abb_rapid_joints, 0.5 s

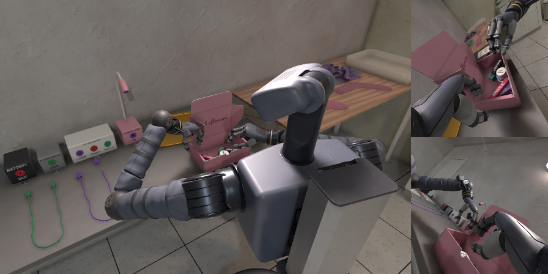R joints 45 53 -65 131 11 -14 51, 441 4 928, 40 68 -62, 30 54 79, 20, tips 15 30 125, 24 64 125, 7 64 126, -10 40 66, -21 39 60. L joints 44 46 -29 116 78 -79 -10, 497 159 909, 7 -11 -99, -52 84 -13, 41, tips 15 -19 124, 24 -74 125, 6 -76 126, -10 -40 66, -21 -39 59. Torso joints 581. Base. Camera -374 340 1588, 78 -21 -58, -28 -96 -2
T_ROB_R: MoveAbsJ [44.8,52.8,-64.5,131.4,10.5,-13.6,51.0], vmax, fine, tool0;
T_ROB_R: g_MoveTo 19.7;
T_ROB_R: Set_thumb [15.2,29.6,124.7];
T_ROB_R: Set_index [23.6,64.5,125.2];
T_ROB_R: Set_middle [6.9,64.3,125.6];
T_ROB_R: Set_ring [-9.7,39.8,66.3];
T_ROB_R: Set_little [-21.1,38.8,59.9];
T_ROB_L: MoveAbsJ [44.3,46.3,-28.7,115.7,78.1,-78.8,-9.8], vmax, fine, tool0;
T_ROB_L: g_MoveTo 41.1;
T_ROB_L: Set_thumb [15.2,-19.2,124.2];
T_ROB_L: Set_index [23.6,-74.3,125.3];
T_ROB_L: Set_middle [6.4,-76.3,125.7];
T_ROB_L: Set_ring [-9.6,-39.8,65.9];
T_ROB_L: Set_little [-20.9,-38.8,59.2];
Set_torso [580.9];
Set_base [0.0,0.0,0.0];

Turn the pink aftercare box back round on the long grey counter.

T_ROB_R: MoveAbsJ [44.6,52.8,-64.5,131.3,10.4,-13.5,51.0], vmax, fine, tool0;
T_ROB_R: g_MoveTo 20.0;
T_ROB_R: Set_thumb [15.4,29.7,124.7];
T_ROB_R: Set_index [23.5,64.0,125.2];
T_ROB_R: Set_ring [-9.7,39.8,66.2];
T_ROB_R: Set_little [-20.9,38.7,60.0];
T_ROB_L: MoveAbsJ [44.4,46.2,-28.8,115.7,78.0,-78.8,-9.8], vmax, fine, tool0;
T_ROB_L: g_MoveTo 40.7;
T_ROB_L: Set_thumb [15.3,-19.1,124.2];
T_ROB_L: Set_index [24.4,-73.7,125.4];
T_ROB_L: Set_middle [6.5,-74.8,125.3];
T_ROB_L: Set_ring [-9.7,-39.6,66.0];
T_ROB_L: Set_little [-20.7,-38.7,59.1];
